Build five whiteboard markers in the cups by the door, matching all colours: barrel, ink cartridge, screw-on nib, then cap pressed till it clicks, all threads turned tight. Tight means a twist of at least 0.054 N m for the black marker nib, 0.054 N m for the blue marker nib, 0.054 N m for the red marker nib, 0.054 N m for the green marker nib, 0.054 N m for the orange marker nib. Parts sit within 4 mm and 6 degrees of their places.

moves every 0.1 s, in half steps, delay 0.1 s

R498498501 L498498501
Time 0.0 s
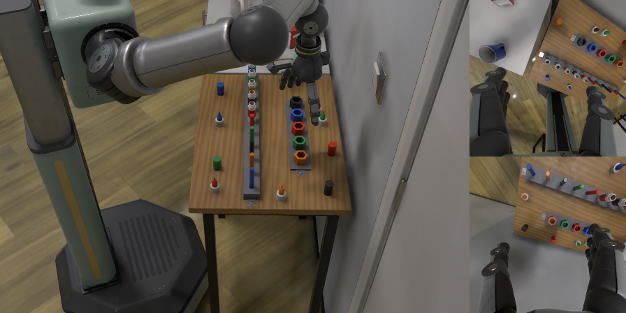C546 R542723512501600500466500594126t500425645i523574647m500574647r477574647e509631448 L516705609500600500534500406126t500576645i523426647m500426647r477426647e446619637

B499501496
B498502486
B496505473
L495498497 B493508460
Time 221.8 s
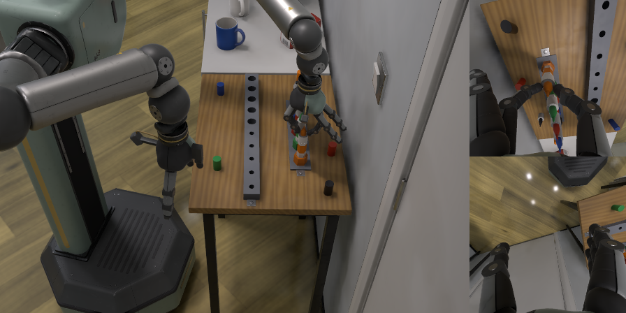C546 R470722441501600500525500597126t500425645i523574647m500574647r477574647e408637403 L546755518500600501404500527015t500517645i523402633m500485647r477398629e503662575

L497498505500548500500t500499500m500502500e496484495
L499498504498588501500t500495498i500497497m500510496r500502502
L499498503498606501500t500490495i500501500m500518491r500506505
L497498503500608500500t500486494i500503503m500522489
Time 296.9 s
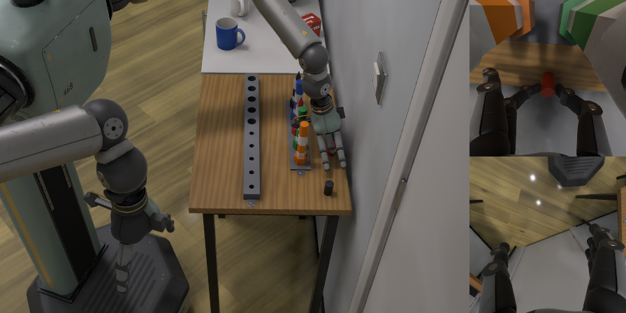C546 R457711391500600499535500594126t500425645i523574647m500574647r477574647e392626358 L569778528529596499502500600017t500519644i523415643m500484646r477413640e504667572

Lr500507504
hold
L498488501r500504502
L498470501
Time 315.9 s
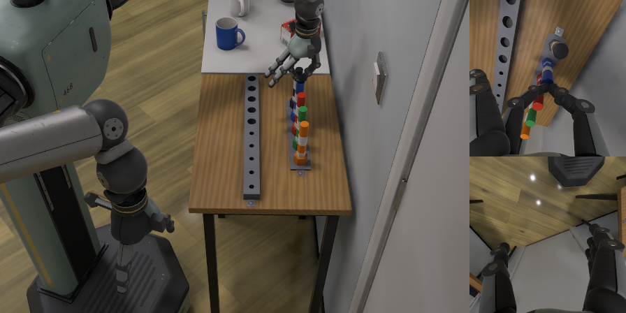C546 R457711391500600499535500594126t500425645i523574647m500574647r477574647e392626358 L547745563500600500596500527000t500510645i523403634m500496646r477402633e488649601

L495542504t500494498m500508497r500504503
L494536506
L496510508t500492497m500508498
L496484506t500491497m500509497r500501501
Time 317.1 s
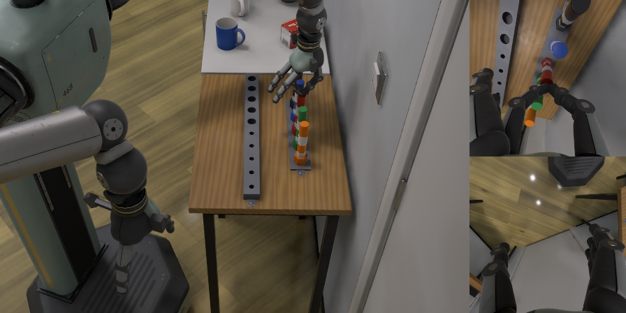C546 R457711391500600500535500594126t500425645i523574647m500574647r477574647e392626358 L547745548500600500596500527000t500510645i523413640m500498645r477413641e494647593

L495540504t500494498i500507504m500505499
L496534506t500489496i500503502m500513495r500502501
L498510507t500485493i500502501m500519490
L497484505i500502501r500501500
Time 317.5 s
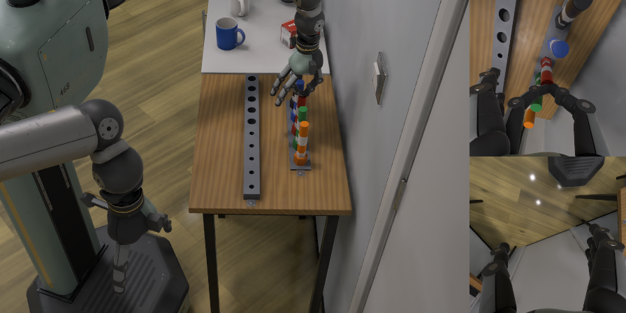C546 R456711391501600500535500594126t500425645i523574647m500574647r477574647e393626359 L547746548502600500596499527000t500510644i523419644m500498644r477418644e494648592

L496474480i500503501
L492474450r500503501e516478465
L490488432i500502501r500503501e524486452
L494500430
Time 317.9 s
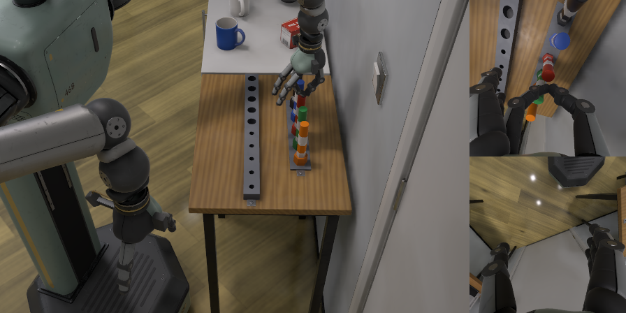C546 R457711391500600499535501594126t500425645i523574647m500574647r477574647e392626358 L547742541500600500596500527000t500509644i523421645m500497645r477420644e496645587

L497514457
L499520485
L499532503
L499540503t500491496i500505502m500513494r500506503
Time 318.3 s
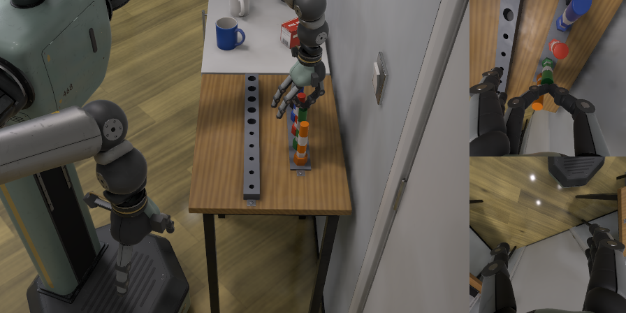C546 R457711391500600500535500594126t500425645i523574647m500574647r477574647e392626358 L547745533500600500596500527000t500509644i523422645m500497645r477422645e499647583

L495540504t500487494i500503501m500517492r500503501
L494534506t500485494i500501500m500519491r500501501
L497510509r500498499
L496482508i500498499
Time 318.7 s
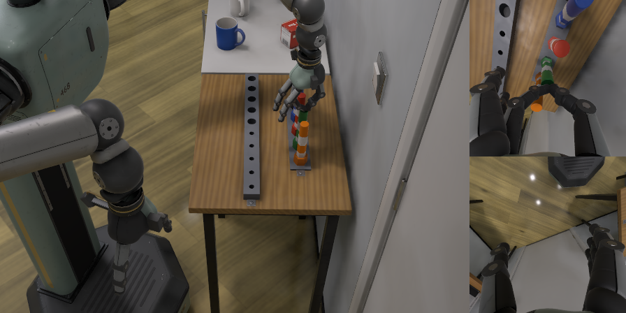C546 R456711391501600500535500594126t500425645i523574647m500574647r477574647e392626358 L547746532502600499596498527000t500510644i523425646m500498644r477425646e499647583

L498474482t500485493
L495474451m500520489
L492488431t500486493i500499500r500499500
L495502432e521498443
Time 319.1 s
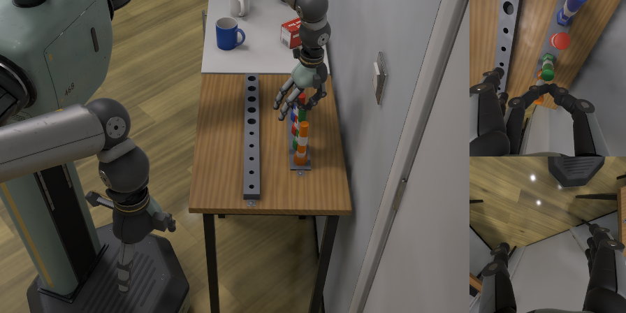C546 R457711391500600499535500594126t500425645i523574647m500574647r477574647e392626358 L547742526500600499596500527000t500509645i523423645m500497646r477423645e501645577

L498514456e516502457
L499520485500500500500
L499532503
L497542505t500491496i500505502m500513494r500504501
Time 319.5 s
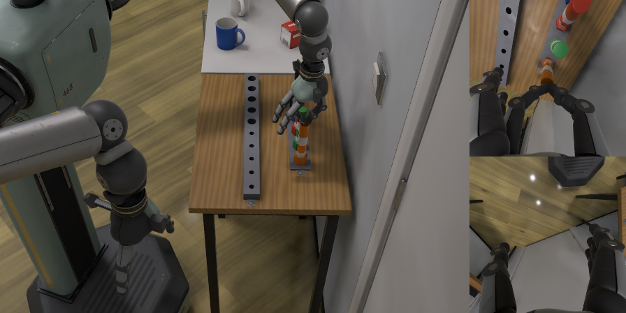C546 R457711391500600500535500594126t500425645i523574647m500574647r477574647e392626358 L546745518500600500596500527000t500509645i523422645m500498645r477422645e503646572

L496538506i500502500r500502500
L494534508t500489496i500497499m500513495r500498499
L499510509t500488495i500494497m500514494r500494497
L497484509t500487495i500494497m500515493
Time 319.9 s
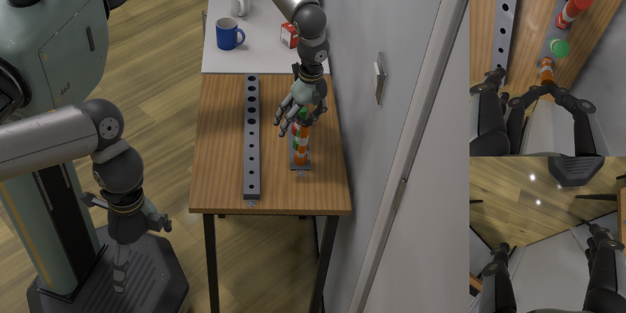C546 R456711391501600500535500594126t500425645i523574647m500574647r477574647e392626358 L546746518501600500596499527000t500510644i523423645m500498644r477423645e503647572

L497478505t500487494m500517492
L495482504t500486494i500499500m500519490r500499500
Lt500486493i500501501m500520489r500500501
Li500502501m500520488r500502501
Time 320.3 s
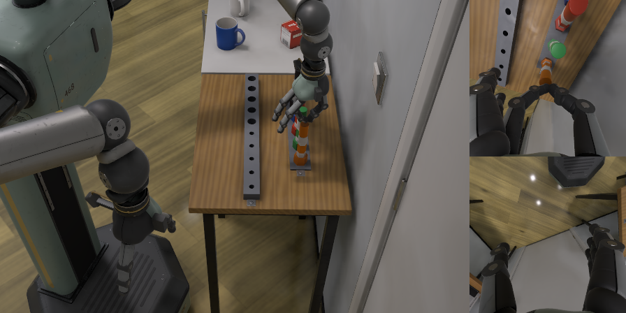C546 R457711391500600499535500594126t500425645i523574647m500574647r477574647e392626358 L546743519500600500596500527000t500509645i523419643m500497646r477419643e502645573

L500496500m500520489
L500482500t500495497i500496498m500510494r500497498
L496464501t500513500i500485491m500486500r500486492
L480444502t500526501i500483489m500467502r500481489
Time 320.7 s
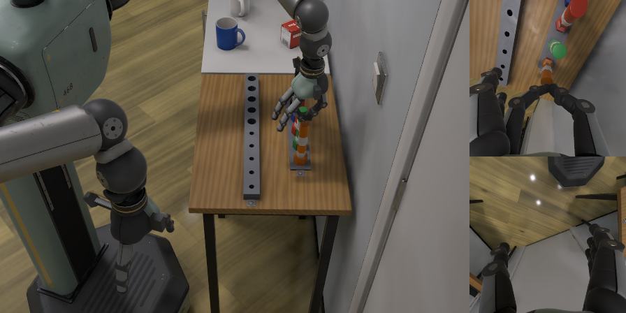C546 R457711391500600500535500594126t500425645i523574647m500574647r477574647e392626358 L546740518500600500596500527000t500510645i523419643m500497645r477419644e502644573

L461434502t500527501m500465502r500483489e483456514
L435444502t500522500i500490493m500474501r500488490e477448520
L416462502
L421480503i500496497
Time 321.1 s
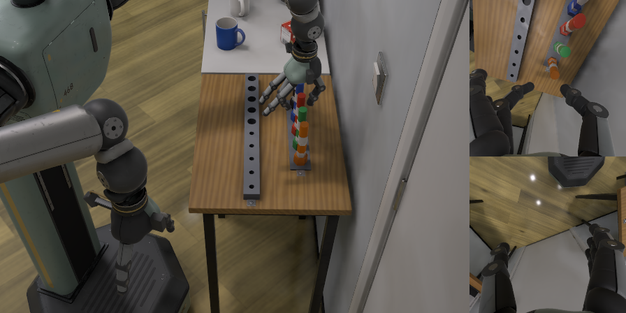C546 R457711391500600500535500594126t500425645i523574647m500574647r477574647e392626358 L536728519500600500596500526052t500535645i523402633m500465647r477401632e497635580

L437492501t500503500i500496497r500498498e488488516
L461498502i500497498e491482505
L479500500e495486497
L489500499r500495496
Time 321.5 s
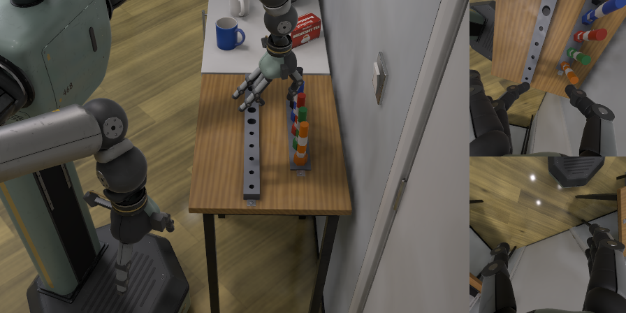C546 R457711391500600499535500594126t500425645i523574647m500574647r477574647e392626358 L524727519500600500596500527059t500539645i523397629m500462647r477402634e495632583

hold
hold
L499498503
Lr500498498
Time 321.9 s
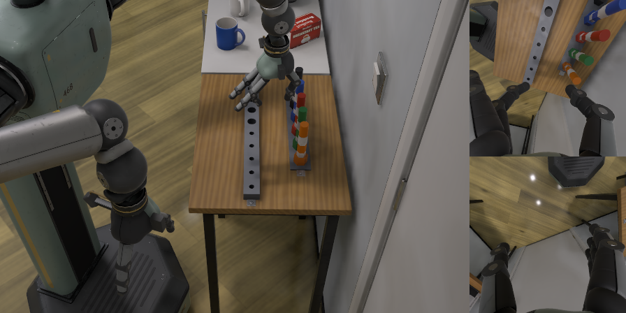C546 R457711391500600499535500594126t500425645i523574647m500574647r477574647e392626358 L524727519500600500596500527059t500539645i523397629m500462647r477399631e494632583

hold
hold
Lr500498498
hold
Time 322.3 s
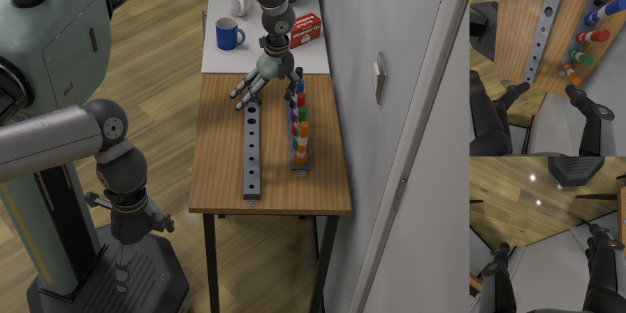C546 R457711391500600499535500594126t500425645i523574647m500574647r477574647e392626358 L524727519500600500596500527059t500539645i523397629m500462647r477399631e494632583

L499500503r500497497
hold
hold
hold
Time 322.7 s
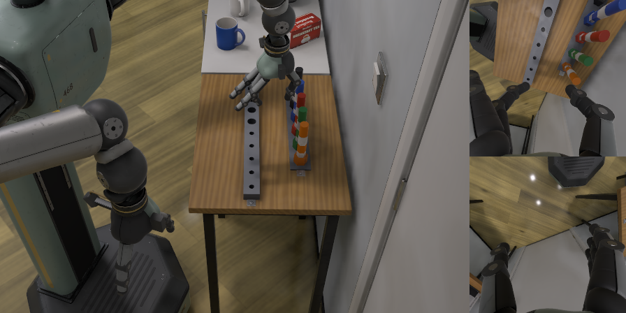C546 R457711391500600499535500594126t500425645i523574647m500574647r477574647e392626358 L524727519500600500596500527059t500539645i523397629m500462647r477399631e494632583

done
